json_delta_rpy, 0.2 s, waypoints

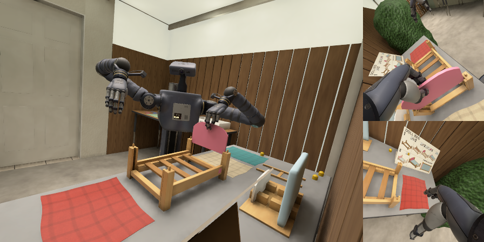R 443 -360 293, 0 0 -100, 100 0 0, 96, tips 15 -12 123, 21 106 124, 4 106 125, -13 107 122, -28 104 102. L 409 88 239, 1 -4 -100, -45 89 -4, 1, tips 14 -38 124, 22 -55 125, 6 -54 125, -10 -43 56, -22 -42 51. Base. Camera 1195 -282 390, -95 26 -16, 24 96 13

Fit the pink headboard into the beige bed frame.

{"right": {"position": {"x": -0.1, "y": 0.0, "z": 0.0}}, "left": {"position": {"x": -1.0, "y": 0.4, "z": -12.1}, "grip": 0.00, "thumb": {"thumb_x": 2.3, "thumb_y": -37.2, "thumb_z": -20.0}, "index": {"index_x": -2.1, "index_y": 20.9, "index_z": -9.9}, "middle": {"middle_x": -1.0, "middle_y": 20.9, "middle_z": -13.0}, "ring": {"ring_x": -0.3, "ring_y": 0.5, "ring_z": -0.2}, "little": {"little_x": 0.5, "little_y": 0.4, "little_z": 0.3}}}
